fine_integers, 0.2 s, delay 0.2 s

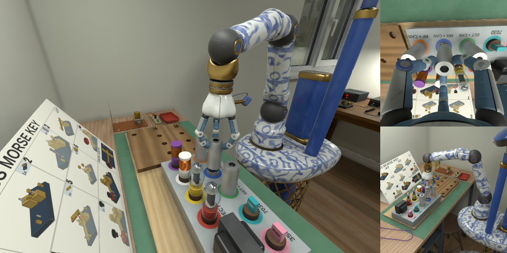R 467 168 177, -1 -1 -100, 49 87 -1, 36, tips 0 -24 144, 24 14 145, -23 13 145. Base. Camera 704 531 434, -36 -83 -44, -92 39 1
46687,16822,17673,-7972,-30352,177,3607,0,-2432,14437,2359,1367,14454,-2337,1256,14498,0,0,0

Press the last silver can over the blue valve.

46712,16771,17513,-7975,-30342,177,2141,0,1041,12177,-1924,-1063,10932,2036,-1156,10832,4,5,1
